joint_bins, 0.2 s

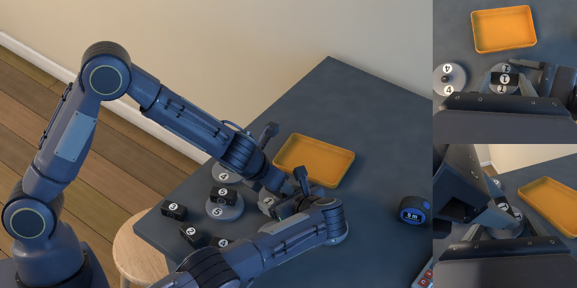R joints -22 95 -4 19 46 73 81, 585 245 888, -25 82 -52, 95 30 0, 89. L joints -7 39 -6 98 -66 35 85, 583 256 924, 42 28 -87, 54 -84 0, 59. Torso joints 525. Camera 357 -824 2162, 7 71 -70, 97 -20 -11

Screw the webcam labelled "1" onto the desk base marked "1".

128 128 128 128 128 128 128 168 158 117 149 138 131 96 53 109 128
